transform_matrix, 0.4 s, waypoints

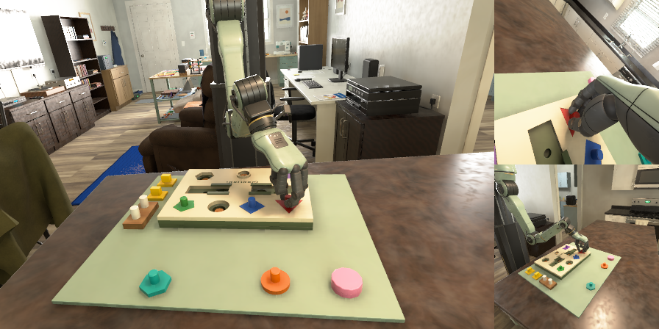R 613 210 64, 0 0 -100, 80 60 0, 9, tips 19 41 149, 31 68 151, 8 70 149, -13 52 67. Base. Camera 1224 211 426, -90 -14 -41, -12 99 -7
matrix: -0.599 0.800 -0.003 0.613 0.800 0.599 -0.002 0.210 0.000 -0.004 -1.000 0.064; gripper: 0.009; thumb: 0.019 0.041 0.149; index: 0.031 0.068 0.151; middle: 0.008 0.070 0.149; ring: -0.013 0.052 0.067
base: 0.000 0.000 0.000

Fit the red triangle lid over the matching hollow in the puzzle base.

matrix: -0.592 0.806 -0.003 0.613 0.806 0.592 -0.002 0.210 0.000 -0.004 -1.000 0.069; gripper: 0.013; thumb: 0.019 0.038 0.149; index: 0.031 0.071 0.151; middle: 0.007 0.073 0.150; ring: -0.013 0.052 0.068
